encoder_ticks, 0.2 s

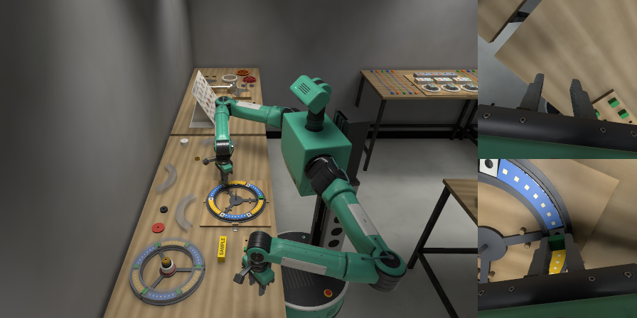R joints 89 41 -96 125 -95 85 65, 445 -133 57, 0 -1 -100, 33 -94 1, 21. L joints 122 94 -116 115 -90 96 -132, 420 538 129, 1 0 -100, 46 -89 0, 39. Torso joints 600. Base. Camera 577 1145 1104, -13 -80 -58, -99 17 -1
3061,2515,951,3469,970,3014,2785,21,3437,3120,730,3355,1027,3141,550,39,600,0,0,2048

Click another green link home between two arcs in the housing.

3056,2516,950,3468,966,3008,2776,0,3438,3120,730,3354,1027,3141,551,39,600,0,0,2048
